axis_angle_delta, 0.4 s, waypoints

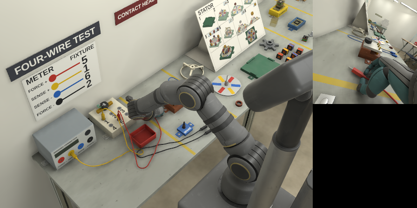R 532 -63 -2, 34 -11 -93, -32 -95 0, 5, tips 15 27 90, 15 52 91, 5 37 63. Base. Camera -186 640 1130, 49 -49 -72, -71 -70 -1

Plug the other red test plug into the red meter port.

position: 0.0 0.0 -0.1; gripper: 0.0; thumb: 0.0 0.2 0.0; index: 0.1 -0.7 0.0; middle: 0.0 0.0 -0.1
